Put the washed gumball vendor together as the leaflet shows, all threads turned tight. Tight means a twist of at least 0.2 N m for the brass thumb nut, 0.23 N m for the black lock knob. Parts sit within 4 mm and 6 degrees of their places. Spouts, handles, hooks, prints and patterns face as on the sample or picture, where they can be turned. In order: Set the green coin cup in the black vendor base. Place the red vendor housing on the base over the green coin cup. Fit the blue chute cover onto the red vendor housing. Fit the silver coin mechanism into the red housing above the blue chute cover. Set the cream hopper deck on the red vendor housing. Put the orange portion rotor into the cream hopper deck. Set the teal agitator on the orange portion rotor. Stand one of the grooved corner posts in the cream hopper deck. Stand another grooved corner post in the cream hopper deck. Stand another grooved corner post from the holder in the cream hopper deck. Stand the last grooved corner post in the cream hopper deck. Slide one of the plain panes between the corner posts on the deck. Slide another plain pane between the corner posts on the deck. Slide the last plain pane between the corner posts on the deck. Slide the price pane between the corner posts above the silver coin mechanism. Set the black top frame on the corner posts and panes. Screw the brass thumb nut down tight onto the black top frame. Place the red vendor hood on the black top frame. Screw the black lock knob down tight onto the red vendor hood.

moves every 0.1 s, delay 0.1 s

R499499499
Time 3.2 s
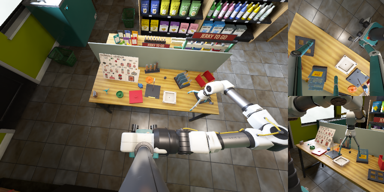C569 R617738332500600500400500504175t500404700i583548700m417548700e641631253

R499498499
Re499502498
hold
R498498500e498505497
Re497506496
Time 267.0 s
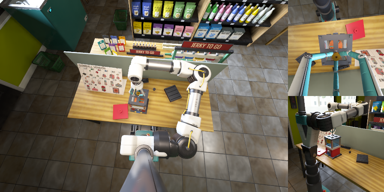C569 R489700336500600500426500567024t500483699i515510699m483510700e577633335

R499505499
hold
R498501499
hold
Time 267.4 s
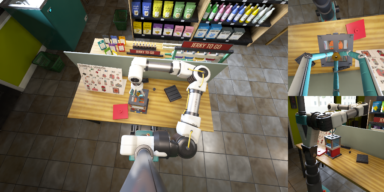C569 R489702336500600500426500567024t500483699i515510699m483510700e577635335

hold
R499499499t499511497i483492494
hold
R499500499t499510497i484492494m519491493
R499506499t499509498i487493496m517492494
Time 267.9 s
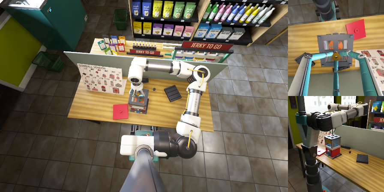C569 R489703336500600500426500567024t500482699i515510699m483510700e577635335

R499514499t499507498i488494496m515493495
R499519498t499507498i489496496m514493495
R499519498t499506498m512493495e502509501
R499515499i490497497m512493496e501505500
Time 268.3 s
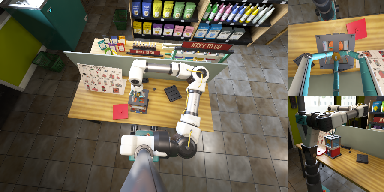C569 R489707336500600500426500567025t500482699i516509699m483510700e577637336

R499511499500504500500
R499506498500523500500t500506499i491497497m511494496
R499501499500545500500
R498499498500560500500t500505499
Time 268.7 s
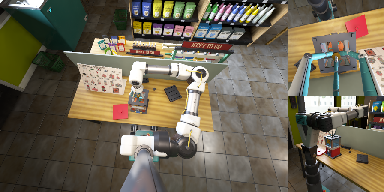C569 R489712336500600500438500578025t500482699i516510699m483510699e577638335

R498499498500565500500e500491498
R499499499500566500500
R499499499500566500500
R499499499500567500500
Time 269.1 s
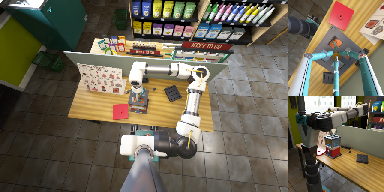C569 R489712336500600500502500600025t500482699i516510699m483511699e577635335

R499499499500567500500e501489497
R500499498500567500500
R500499498500567499500
R500499498500567499500i489498498m509492497
